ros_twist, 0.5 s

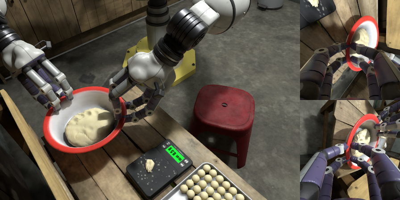R 941 -382 583, 37 53 -76, 44 62 65, 0, tips 30 -13 232, 29 12 231, -29 11 231, -29 -13 232. L 999 -165 583, 14 -63 -76, 7 -76 64, 0, tips 29 11 231, 29 -14 232, -29 -11 230, -29 12 231. Camera 1519 -44 1171, -69 -3 -72, 2 100 -6

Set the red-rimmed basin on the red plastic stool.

right_twist: {linear: {x: -0.005, y: 0.009, z: 0.010}, angular: {x: 0.00, y: 0.00, z: 0.00}}
right_gripper: {position: 0.000}
right_thumb: {thumb_x: 0.000, thumb_y: 0.000, thumb_z: 0.000}
right_index: {index_x: 0.000, index_y: 0.000, index_z: 0.000}
right_middle: {middle_x: 0.000, middle_y: 0.000, middle_z: 0.000}
right_ring: {ring_x: 0.000, ring_y: 0.000, ring_z: 0.000}
left_twist: {linear: {x: -0.005, y: 0.009, z: 0.010}, angular: {x: 0.00, y: 0.00, z: 0.00}}
left_gripper: {position: 0.000}
left_thumb: {thumb_x: 0.000, thumb_y: 0.000, thumb_z: 0.000}
left_index: {index_x: 0.000, index_y: 0.000, index_z: 0.000}
left_middle: {middle_x: 0.000, middle_y: 0.000, middle_z: 0.000}
left_ring: {ring_x: 0.000, ring_y: 0.000, ring_z: 0.000}
